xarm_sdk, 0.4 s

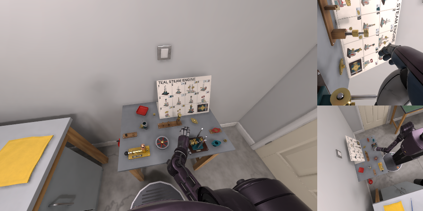R 354 -232 106, 23 -76 -61, 93 0 36, 81, tips 13 -31 89, 17 110 90, 4 110 91, -11 110 89, -25 101 75. Base. Camera 127 -15 710, 66 -11 -75, -17 -99 0
arm.set_servo_cartesian([354.2, -231.7, 106.2, 149.7, 45.0, 67.4])
arm.set_gripper_position(850)
arm.move_thumb(12.6, -30.7, 89.0)
arm.move_index(17.3, 109.7, 89.6)
arm.move_middle(3.6, 110.4, 91.2)
arm.move_ring(-10.9, 110.1, 88.7)
arm.move_little(-25.2, 101.3, 74.6)
base.move(0.0, 0.0, 0.0)

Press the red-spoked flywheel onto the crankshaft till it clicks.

arm.set_servo_cartesian([363.5, -205.6, 94.2, 156.8, 44.1, 81.3])
arm.move_thumb(12.5, -22.3, 96.3)
arm.move_index(17.3, 99.9, 96.8)
arm.move_middle(3.6, 101.1, 97.9)
arm.move_ring(-10.7, 100.2, 96.4)
arm.move_little(-23.2, 97.1, 78.9)
